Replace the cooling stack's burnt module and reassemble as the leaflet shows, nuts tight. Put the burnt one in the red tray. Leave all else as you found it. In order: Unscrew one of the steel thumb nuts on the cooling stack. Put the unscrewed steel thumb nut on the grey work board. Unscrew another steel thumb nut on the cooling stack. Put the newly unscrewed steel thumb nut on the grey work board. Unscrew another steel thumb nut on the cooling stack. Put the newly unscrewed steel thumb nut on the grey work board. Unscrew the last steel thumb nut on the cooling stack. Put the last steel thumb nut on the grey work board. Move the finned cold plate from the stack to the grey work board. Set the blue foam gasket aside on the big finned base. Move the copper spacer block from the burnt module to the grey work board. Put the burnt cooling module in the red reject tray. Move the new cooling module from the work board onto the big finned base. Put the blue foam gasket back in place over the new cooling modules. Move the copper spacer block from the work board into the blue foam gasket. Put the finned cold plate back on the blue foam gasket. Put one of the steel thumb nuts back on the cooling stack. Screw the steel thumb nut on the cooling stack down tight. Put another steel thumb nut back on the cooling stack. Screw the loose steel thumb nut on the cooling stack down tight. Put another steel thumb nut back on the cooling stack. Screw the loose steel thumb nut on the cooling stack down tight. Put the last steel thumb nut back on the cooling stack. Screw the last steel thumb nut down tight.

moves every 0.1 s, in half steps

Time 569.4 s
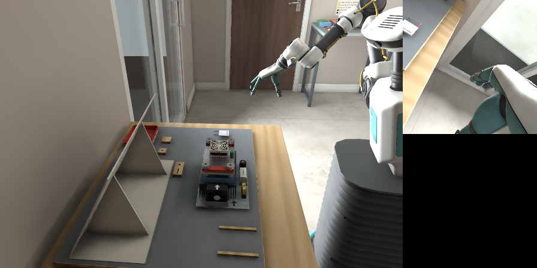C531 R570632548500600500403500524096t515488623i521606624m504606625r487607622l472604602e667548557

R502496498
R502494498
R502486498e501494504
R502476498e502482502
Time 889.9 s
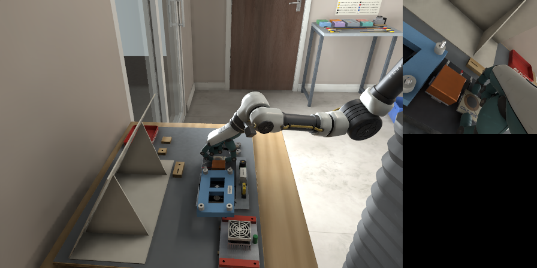C531 R513645441499600500400499509021t517521607i517571607m506544564r490541557l478541551e617607439

R502494498
R502484498
R500474500i501492498r500502499
R500466500
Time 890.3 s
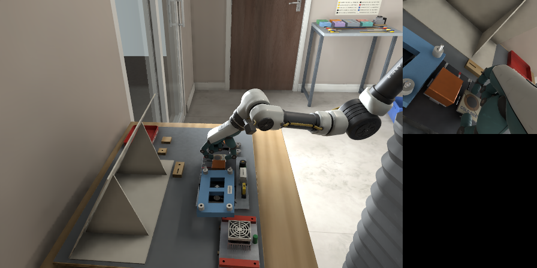C531 R513643441500600500400500509022t517521607i517571608m506545563r490542556l478542551e616607439

R502462498
R502464498
R502468498
R502476498
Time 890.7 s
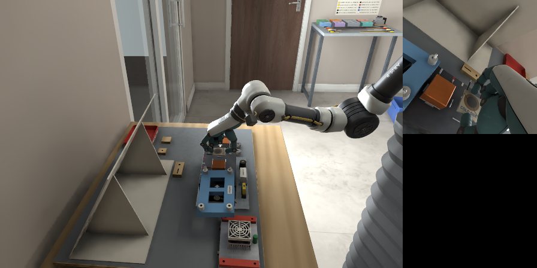C531 R513636441500600500400500509022t517521607i517571608m506545563r490543556l478542551e615606440

hold
hold
hold
R501472504
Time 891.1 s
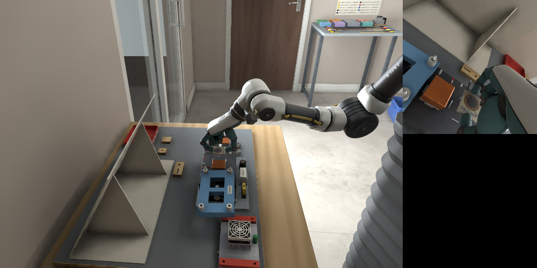C531 R513635441500600500400500509022t517521607i517571608m506545563r490543556l478542551e615606441

R499448515500502500500
R495440536500510500500
R495452556500516500500
R493466577500524500500
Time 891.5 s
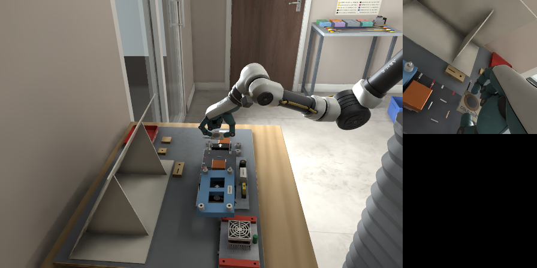C531 R512624450499600500401500517022t517521607i517571608m506545563r490543556l478542551e612603447

R492476593500532502500
R492482602500534502500
R490482604502534500500
R490478604502534500500
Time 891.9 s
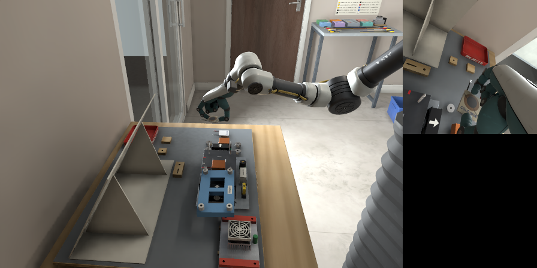C531 R509621472499600500409499541022t517521607i517571608m506545563r490543556l478542551e610597460

R493476599502534502500
R498470600503534504500
R500464600503534504500
R502458600502534502500
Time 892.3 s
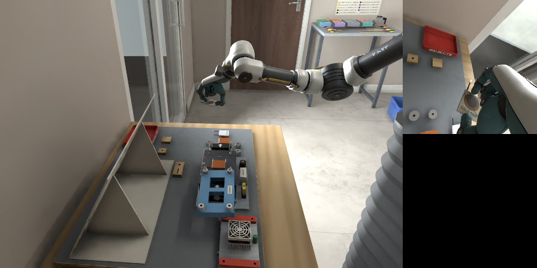C531 R508615493498600501421498562022t517521607i517571608m506545563r490543556l478542551e607589469

R505456595504532501500
R506452593505532503500
R508448590505532503500
R512444589506530501500
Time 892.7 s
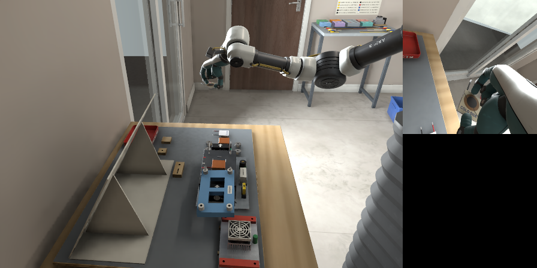C531 R509607511497600503436495576022t517521607i517571608m506545563r490543556l478542551e604581475

R511440587506530501500
R513440585507530503500
R513438587507530503500
R513440585505530503500
